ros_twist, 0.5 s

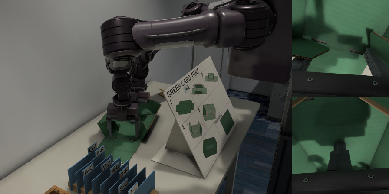R 500 41 18, -8 42 -90, -98 -19 0, 0. L 470 167 28, 0 0 -100, -91 -41 0, 90. Base. Camera -31 957 614, 41 -81 -42, -89 -45 -1

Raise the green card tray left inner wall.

right_twist: {linear: {x: -0.001, y: 0.002, z: 0.000}, angular: {x: 0.00, y: 0.00, z: 0.00}}
right_gripper: {position: 0.000}
left_twist: {linear: {x: -0.007, y: 0.062, z: -0.001}, angular: {x: 0.00, y: 0.00, z: -0.30}}
left_gripper: {position: 0.090}
cmd_vel: {linear: {x: 0.000, y: 0.000}, angular: {z: 0.000}}
